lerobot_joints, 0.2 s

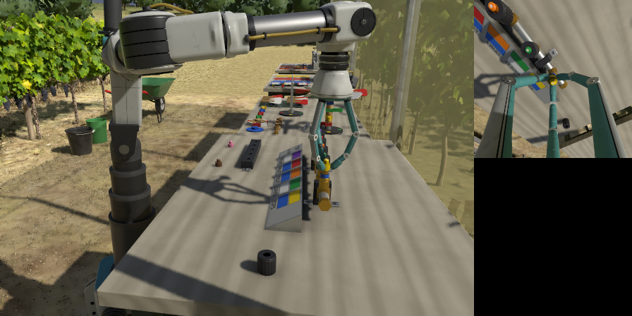R joints -36 97 46 84 -85 95 -92, 464 -556 116, 0 0 -100, 2 -100 0, 16, tips 0 -15 199, 12 7 199, -12 7 199. Torso joints 299. Base. Camera 103 -1269 387, 21 93 -31, 98 -22 0
{"j1.pos": -36.2, "j2.pos": 97.3, "j3.pos": 45.6, "j4.pos": 84.2, "j5.pos": -85.2, "j6.pos": 95.0, "j7.pos": -91.9, "grip.pos": 9, "thumb_x.pos": 0.0, "thumb_y.pos": -15.3, "thumb_z.pos": 198.8, "index_x.pos": 12.3, "index_y.pos": 7.0, "index_z.pos": 199.0, "middle_x.pos": -12.4, "middle_y.pos": 7.2, "middle_z.pos": 199.1, "t1.pos": 298.9, "forward.pos": 0.0, "left.pos": 0.0, "turn_left.pos": 0.0}

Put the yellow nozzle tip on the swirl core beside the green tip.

{"j1.pos": -36.6, "j2.pos": 97.0, "j3.pos": 45.2, "j4.pos": 84.6, "j5.pos": -85.3, "j6.pos": 94.2, "j7.pos": -91.8, "grip.pos": 1, "thumb_x.pos": 0.0, "thumb_y.pos": -8.5, "thumb_z.pos": 196.9, "index_x.pos": 5.1, "index_y.pos": 3.4, "index_z.pos": 196.3, "middle_x.pos": -4.1, "middle_y.pos": 1.4, "middle_z.pos": 196.2, "t1.pos": 298.9, "forward.pos": -0.1, "left.pos": 0.1, "turn_left.pos": 0.0}
